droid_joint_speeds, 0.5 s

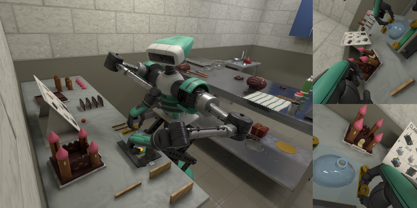R joints 124 4 -100 123 79 -96 133, 332 69 89, 0 -1 -100, 96 -27 0, 19, tips 10 31 123, 26 62 124, 11 69 125, -10 40 59, -21 40 54. L joints 101 82 -78 88 133 -74 -88, 519 366 187, 39 -13 -91, -4 99 -16, 16, tips 17 -26 107, 17 -69 108, 6 -44 74, -10 -40 66, -21 -39 60. Torso joints 207. Base. Camera 770 787 658, -55 -70 -45, -80 59 7

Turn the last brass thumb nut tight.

[-0.02, -0.17, 0.00, -0.24, 0.26, -0.22, 0.44, 0.98, 0.007, 0.004, -0.002, 0.000, 0.002, 0.002, 0.000, -0.005, -0.003, -0.001, 0.002, -0.002, -0.001, 0.003, -0.006, 0.00, 0.00, 0.00, 0.01, 0.00, 0.00, 0.01, 0.84, 0.000, 0.000, 0.000, 0.000, 0.000, 0.000, 0.000, 0.000, 0.000, 0.000, 0.000, 0.000, 0.000, 0.000, 0.000, -0.001, 0.000, 0.000, 0.000]
